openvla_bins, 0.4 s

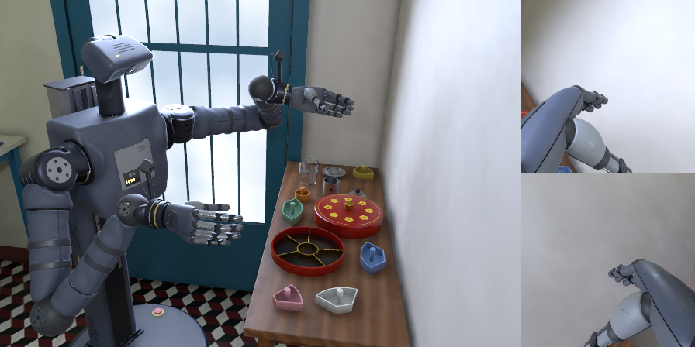R -64 86 949, 96 1 29, 28 17 -94, 96, tips 15 -12 123, 21 106 124, 4 106 125, -13 107 122, -28 104 102. L 209 -183 1222, 68 47 -56, -70 21 -68, 96, tips 15 12 123, 21 -106 124, 4 -106 125, -13 -107 122, -28 -104 102. Camera 786, 1 -90 -43

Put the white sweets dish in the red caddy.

128 128 128 128 128 128 255 128 128 128 128 128 128 128 128 128 128 128 128 128 128 128 128 128 128 128 128 128 236 128 128 128 126 128 128 128 158 119 128 152 126 129 142 132
